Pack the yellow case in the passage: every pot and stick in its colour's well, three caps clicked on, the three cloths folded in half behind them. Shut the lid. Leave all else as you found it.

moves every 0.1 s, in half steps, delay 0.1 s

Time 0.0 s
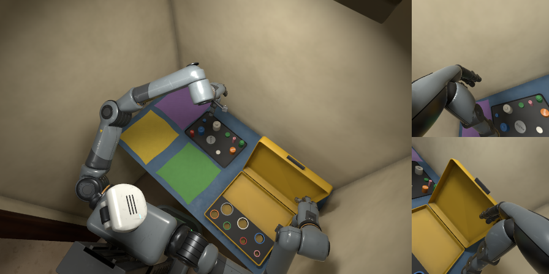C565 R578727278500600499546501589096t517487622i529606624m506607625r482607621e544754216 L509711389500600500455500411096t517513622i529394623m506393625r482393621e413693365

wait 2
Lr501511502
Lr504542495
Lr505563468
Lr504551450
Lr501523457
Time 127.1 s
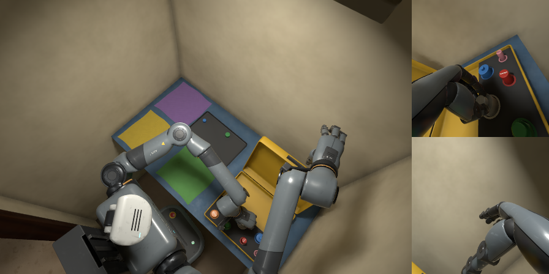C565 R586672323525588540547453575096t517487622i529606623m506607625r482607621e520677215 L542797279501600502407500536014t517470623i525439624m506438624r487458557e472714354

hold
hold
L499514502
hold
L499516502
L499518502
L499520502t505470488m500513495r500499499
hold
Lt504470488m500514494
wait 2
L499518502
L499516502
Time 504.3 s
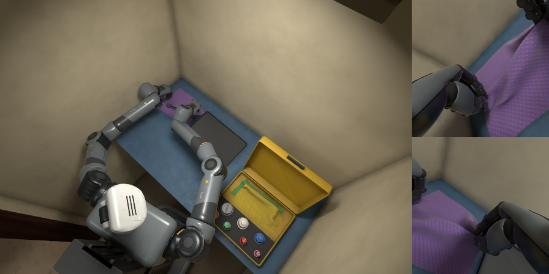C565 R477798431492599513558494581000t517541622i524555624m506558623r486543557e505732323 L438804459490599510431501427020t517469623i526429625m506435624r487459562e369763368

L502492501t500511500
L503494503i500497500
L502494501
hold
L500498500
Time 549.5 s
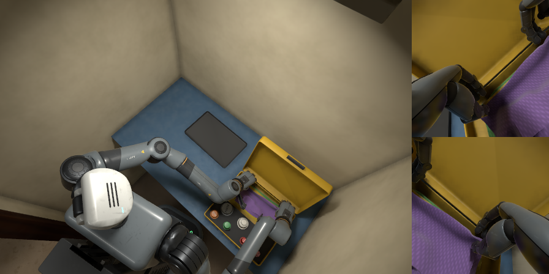C565 R586801293508599511559486580018t517529624i525564624m506564624r487540566e503754209 L550799326510599510423514437018t517471623i525436625m506436625r487460567e447724341

R500488500 L497482500
R498482499 L496470499
R498476499 L493464499
R498472499 L485460502499500502500
R497470497 L476460506497500503500e484476536
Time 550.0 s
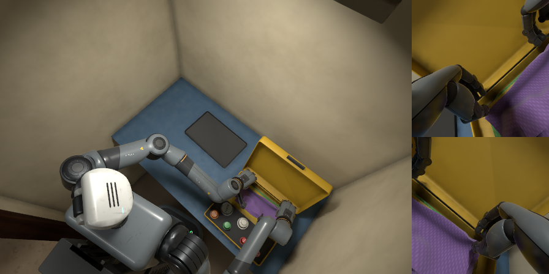C565 R586796293509599511559486580018t517529624i525564624m506564624r487540566e503753208 L549793326510599509423514437018t517471623i525436625m506436625r487460567e447722344

R494470498 L471462509496500505500e483474538
R493470496 L465466509496500505500e480478538
R492470493499500502500 L464468508496500505500
R492472491 L462468510496500505500
R491472492497500503500 L461470511498500506500
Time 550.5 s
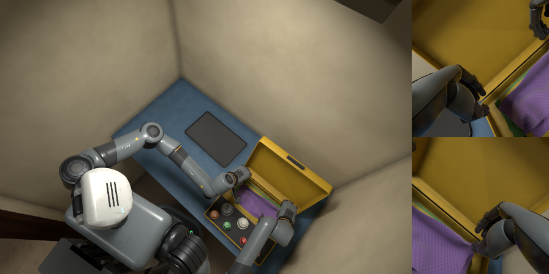C565 R584788292508599511559487580018t517529624i525564624m506564624r487540566e503751205 L539782328507600506423509437018t517471623i525436625m506436625r487460567e440716356

R491472492 L463472512498500506500
R491472492496500502500 L461476517496500505500
R489472491 L460480518
R488474489497500503500 L459482520497500503500e468484530
R487474491e498496493 L457484521499500504500e469482529
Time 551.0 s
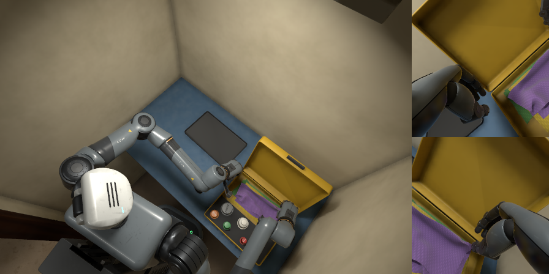C565 R582781289506599508559490580018t517529624i525564624m506564624r487540566e504748202 L528776332504600503423505437018t517471623i525436625m506436625r487460567e432712365

R487474491499500502500e497498495 L458488524e465486528
R487474491e495496493 L459490525497500503500e462490525
R485474492500502500500 L459488525e463488524
R483476493 L458488524
R483476493499502502500 L458488524499500502500
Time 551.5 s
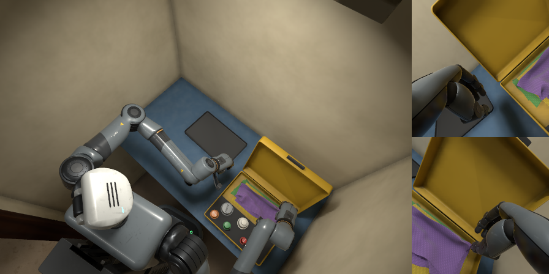C565 R578774287506600508560491579018t517529624i525564624m506564624r487540566e502747200 L517773339502600502423503437018t517471623i525436625m506436625r487460567e421709372

R483476493499502502500 L459488522499500504500
R483478493500502500500 L462488522
R485480492500502500500 L466490521499498502500
R488484495 L473492516499498502500
R493490496 L484496510499500502500
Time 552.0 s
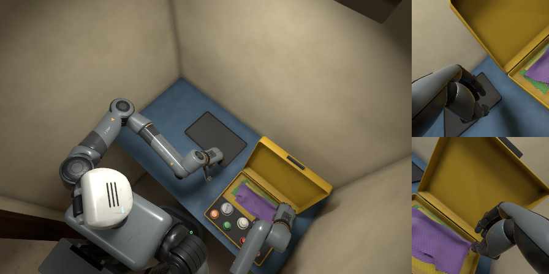C565 R574768285506600507562491578018t517529624i525564624m506564624r487540566e500746198 L508770344501600501423501436018t517471623i525436625m506436625r487460567e412707376

L490498505e495490503
R500500500
hold
hold
R495504503t500504500i500498500m500498500
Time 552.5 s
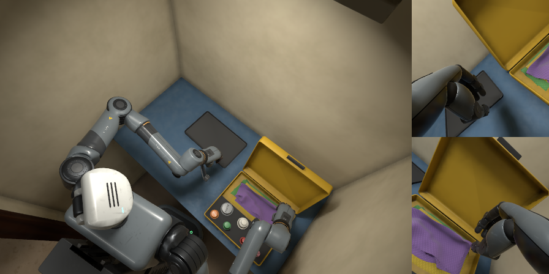C565 R573768285505600507562491578018t517529624i525564624m506564624r487540566e500746198 L506770345500600500423500436018t517471623i525436625m506436625r487460567e410706377

R489508509t500506500i500496500m500496500
R483514517500502500500t500505500i500496500m500496500
R479520521497502500500t500504499i500499500m500499500
R475524526t501510497i500496499m500496499r500500498
R472526529499500502500t500502499i500499500m500499500r500500501
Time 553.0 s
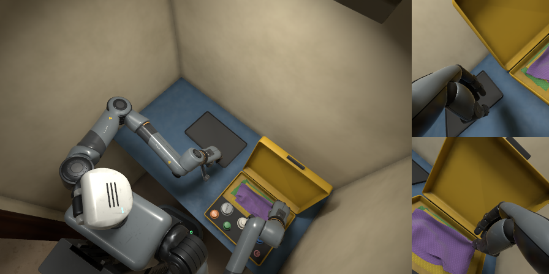C565 R569772289505600506562492578005t517538623i525559624m506560624r487540566e498748199 L506770345500600500423500436018t517471623i525436625m506436625r487460567e410706377

R469526529t500505499i500497499m500497499r500500499
R469528529499500502500t499495502i500501501m500500501r500500501
R469526529
R471526527499502502500
R471528527497502503500t500498500
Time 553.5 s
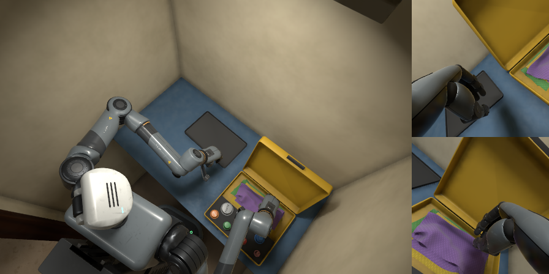C565 R561779297504600505563494577006t517536624i525559625m506558625r487540566e495752203 L506770345500600500423500436018t517471623i525436625m506436625r487460567e410706377

R472528529
R472528529499500502500
R472530526499500502500
R475534523 L500500500
R476536521
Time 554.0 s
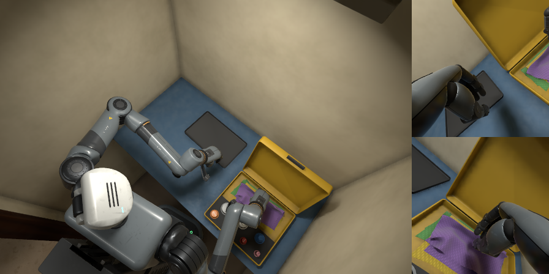C565 R553787304502600503563496577007t517535624i525559625m506558625r487540567e493755207 L506770345500600500423500436018t517471623i525436625m506436625r487460567e410706377

R477538520
R480540517
R482540514
R484536512
R488528511
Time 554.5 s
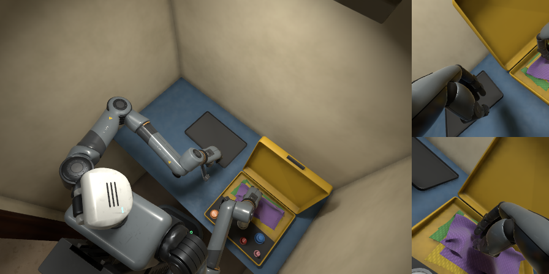C565 R548797308502600503563496577007t517535624i525559625m506558625r487540567e489757210 L506770345500600500423500436018t517471623i525436625m506436625r487460567e410706377

R492518506
R497508503
hold
hold
hold
R500504500
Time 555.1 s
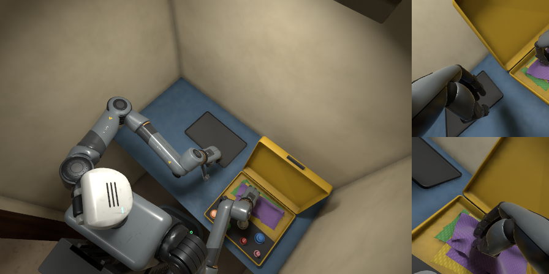C565 R547800310502600503563496577007t517535624i525559625m506558625r487540567e488758211 L506770345500600500423500436018t517471623i525436625m506436625r487460567e410706377

R502510501
R503514503
R505514507
R506512508
R509508511
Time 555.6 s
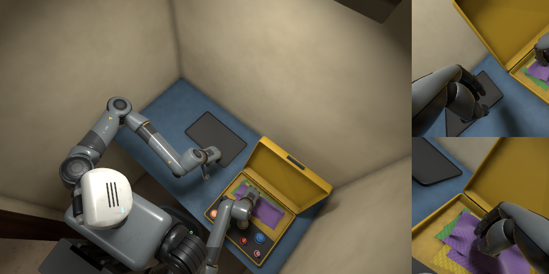C565 R548803311502600503563496577007t517535624i525559625m506558625r487540567e488758212 L506770345500600500423500436018t517471623i525436625m506436625r487460567e410706377

R512502511501502498500
R512500511503502497500
R511500512503500497500
R512498513
R512498513501500498500
